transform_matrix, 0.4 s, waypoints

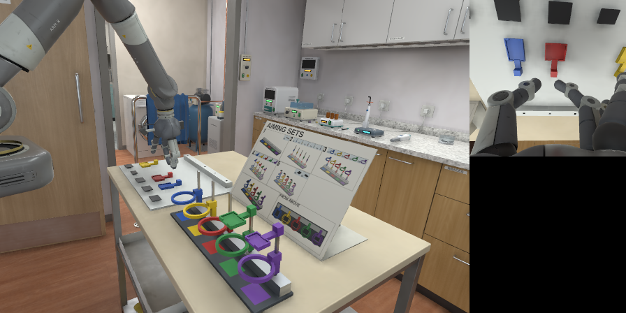R 590 40 82, 10 0 -99, 27 96 3, 24, tips 0 -25 176, 30 124 157, 0 23 178, -30 121 160. Base. Camera -36 -833 431, 72 63 -29, 67 -74 5
matrix: -0.959 0.265 0.103 0.590 0.267 0.964 0.001 0.040 -0.099 0.029 -0.995 0.082; gripper: 0.024; thumb: 0.000 -0.025 0.176; index: 0.030 0.124 0.157; middle: 0.000 0.023 0.178; ring: -0.030 0.121 0.160
base: 0.000 0.000 0.000

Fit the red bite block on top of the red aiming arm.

matrix: -0.958 0.263 0.117 0.595 0.265 0.964 0.007 0.058 -0.111 0.037 -0.993 0.075; thumb: 0.000 -0.024 0.176; ring: -0.030 0.125 0.156
base: -0.001 0.000 0.000
